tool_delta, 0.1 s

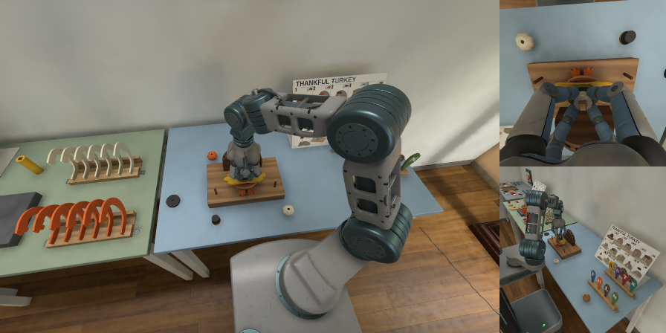R -18 599 411, 0 100 0, -77 0 64, 27, tips 0 -22 158, 23 0 157, 0 24 158, -23 0 157. Base. Head -7 54. Camera 742, 0 81 59, 100 0 0

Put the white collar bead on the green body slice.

R500500500500500500507t500496500i504500500m500504500r496500500 B500500500
